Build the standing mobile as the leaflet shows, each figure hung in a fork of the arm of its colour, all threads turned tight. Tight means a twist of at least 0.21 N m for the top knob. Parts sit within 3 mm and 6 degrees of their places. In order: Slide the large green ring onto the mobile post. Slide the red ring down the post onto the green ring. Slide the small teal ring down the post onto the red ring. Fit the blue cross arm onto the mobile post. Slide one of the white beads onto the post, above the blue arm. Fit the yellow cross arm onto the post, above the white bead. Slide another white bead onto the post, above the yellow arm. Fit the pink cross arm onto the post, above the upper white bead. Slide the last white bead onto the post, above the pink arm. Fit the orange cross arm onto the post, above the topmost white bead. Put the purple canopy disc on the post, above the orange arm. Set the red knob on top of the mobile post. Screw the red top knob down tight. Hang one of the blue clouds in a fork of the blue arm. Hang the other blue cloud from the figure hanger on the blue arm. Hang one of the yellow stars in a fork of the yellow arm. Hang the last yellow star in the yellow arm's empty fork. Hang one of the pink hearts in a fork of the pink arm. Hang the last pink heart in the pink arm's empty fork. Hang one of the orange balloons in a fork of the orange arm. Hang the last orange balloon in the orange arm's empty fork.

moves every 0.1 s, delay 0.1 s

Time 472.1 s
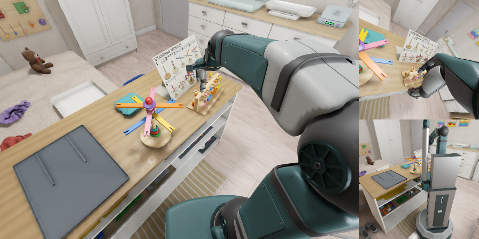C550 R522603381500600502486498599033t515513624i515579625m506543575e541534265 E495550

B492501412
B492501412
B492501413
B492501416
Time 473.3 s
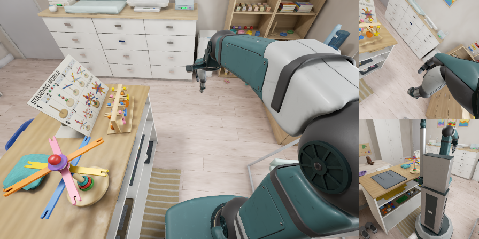C550 R522603380500600502486498599033t515513624i515579625m506543575e541534265 E495550

B497500460
R500500500 B498500467
B498500474
B498500481
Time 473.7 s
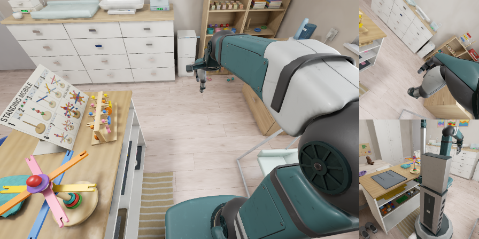C550 R522603380500600502486498599033t515513624i515579625m506543575e541534265 E494550

R500500500 B499500488
R499500500 B501500496
B507500499
B516500500
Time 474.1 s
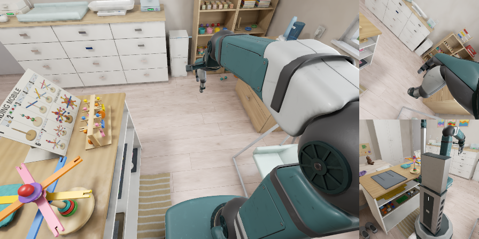C550 R521603380500600502486498599033t515513624i515579625m506543575e541534265 E494550

B526500499
B536500498
B545500497
B553500497
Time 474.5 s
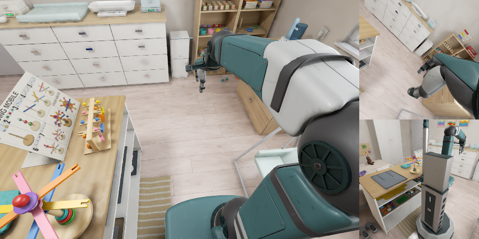C550 R521603381500600502486498599033t515513624i515579625m506543575e541534266 E494550

B560500498
B566500498
B570500498
B572500498
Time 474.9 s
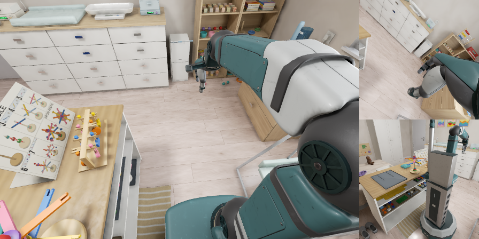C550 R521603380500600502486498599033t515513624i515579625m506543575e541534265 E494550

B573500499
B573500499
B571500499
B567500499
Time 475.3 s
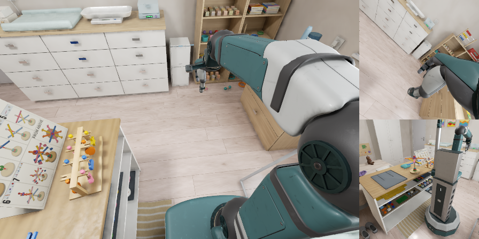C550 R521603380500600502486498599033t515513624i515579625m506543575e541534265 E494550

B563500499
B556500499
B549500499
B540500500
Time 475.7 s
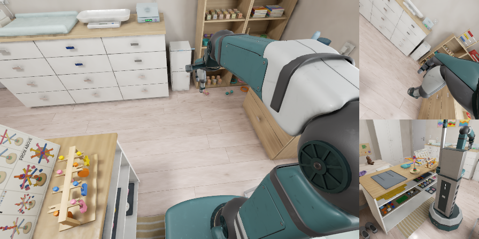C550 R521603380500600502486498599033t515514624i515579625m506543575e541534265 E495550

B531500500
B521500500
B511500500
B503500503
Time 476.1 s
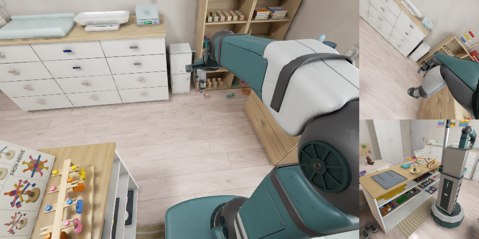C550 R521603380500600501486499599033t515514624i515579625m506543575e542534265 E495550

B500500509
B500500517
B502500524
B502500530
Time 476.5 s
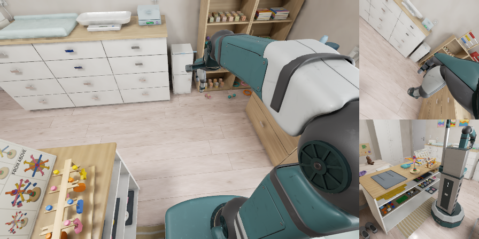C550 R521603380500600502486498599033t515513624i515579625m506543575e541534265 E494550

B503500537
R499500500 B503500543
B504500549
R499500500 B505500554
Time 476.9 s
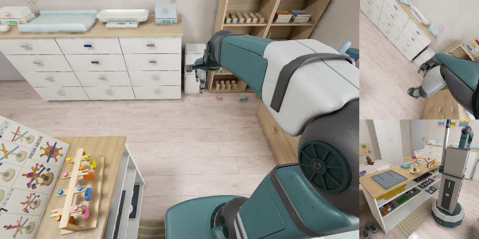C550 R521603380500600502486498599033t515513624i515579625m506543575e541534265 E494550

B505500560
B505500565
B506500570
B506500575
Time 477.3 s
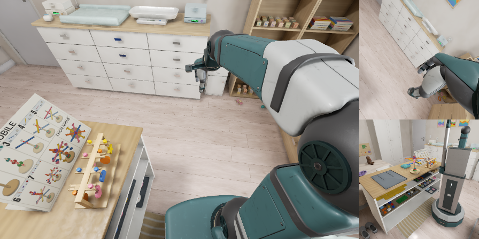C550 R521603380500600502486498599033t515514624i515579625m506543575e541534265 E495550

B506500579
B507501583
B507501585
B507501586
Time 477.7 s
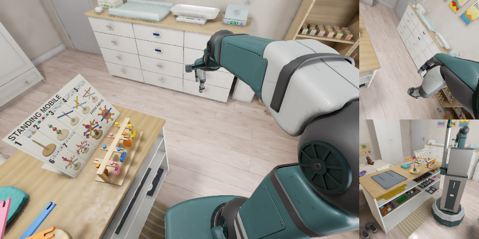C550 R521603380500600502486498599033t515513624i515579625m506543575e541534266 E495550

R499500500 B507501588
B508501590
B507501591
B507501590
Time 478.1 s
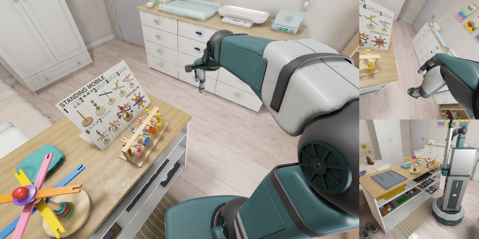C550 R521603380500600502486498599033t515513624i515579625m506543575e541534265 E495550

B507501589
B508501588
B507501586
B507501584
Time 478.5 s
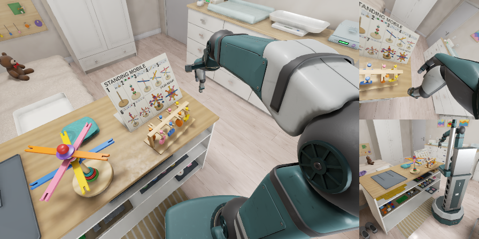C550 R521603380500600502486498599033t515514624i515579625m506543575e541534265 E495550

B506501580
B506501578
R500500500 B506501574
B506501570
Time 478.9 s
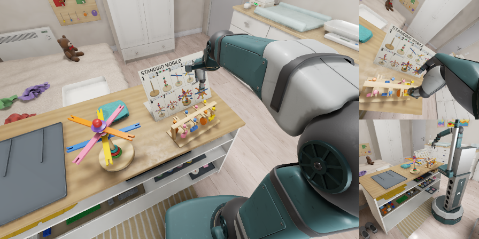C550 R521603380500600502486498599033t515513624i515579625m506543575e541534265 E495550

B505501564
B504501559
B504501553
R500500500 B504501547
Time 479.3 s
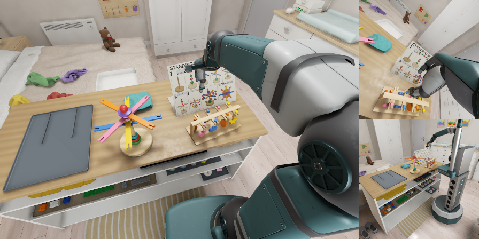C550 R521603380500600502486498599033t515513624i515579625m506543575e541534265 E495550

B503501541
R501500500 B502501535
B502501528
B502501521
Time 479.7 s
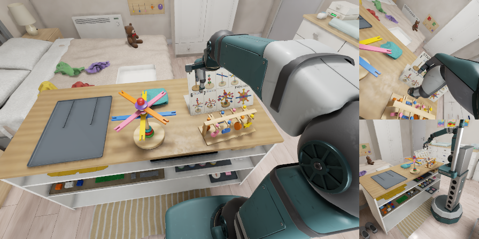C550 R521603380500600502486498599033t515513624i515579625m506543575e542534265 E495550

B501500513
R501500500 B500500506
hold
hold
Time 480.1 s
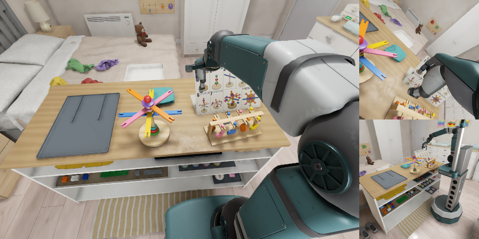C550 R521603380500600502486498599033t515514624i515579625m506543575e541534265 E495550

hold
R508507498500502500500t500509500i500490500
R518516497500504500500t500512500i500488500
R529526495500507500500t500512500
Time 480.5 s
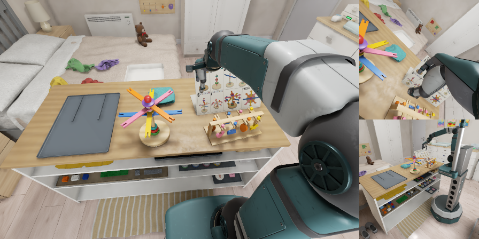C550 R522604380500600502487498599031t515515624i515578625m506543575e542534265 E494550

R537532494500509500500t500503500i500497500m500500499
R542536493500510500500t500501500i500498500
R543537493500510500500t500502499i500496499
R543537493500511500500t500508498i501490498m500500498
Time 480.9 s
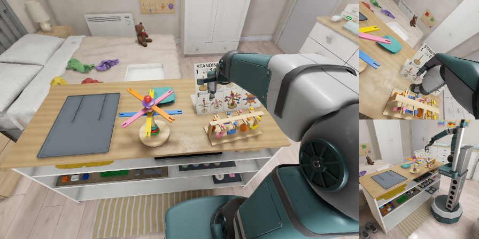C550 R535616378500600502498498600017t515524624i515569625m506543574e542534265 E495550

R544537493501511500500t500502500i500497500m500500501
R545537492501511499500t501505499i501495499m500500499
R545537492500511499500t500497501i499505501m500500501
R543536493500511499500
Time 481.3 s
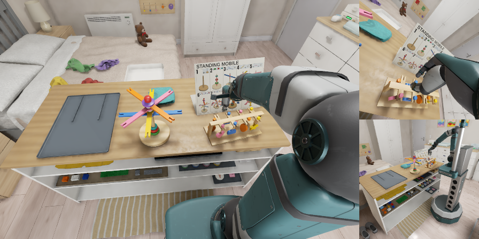C550 R552631375500600502514498599009t515529623i516563625m506543574e542535269 E494550

R540533494500510499500i499505501
R533526495500508499500
R524518495500505499500
R513509497500503499500
